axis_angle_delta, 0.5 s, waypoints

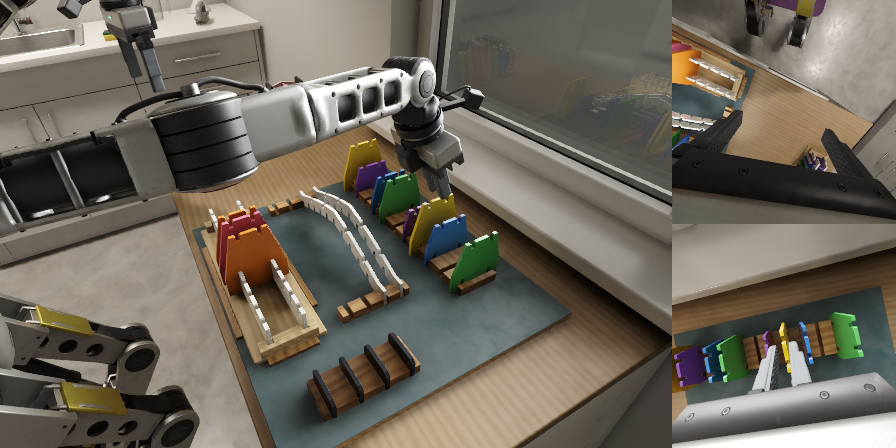R 668 -381 145, 37 -8 -93, -21 -98 0, 16. L 391 103 294, 0 0 -100, 0 100 0, 110. Base. Camera 179 -728 528, 48 63 -61, 77 -64 -5

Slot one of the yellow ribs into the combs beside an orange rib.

right position: 0.0 0.0 -3.4
base: 0.0 0.0 0.0
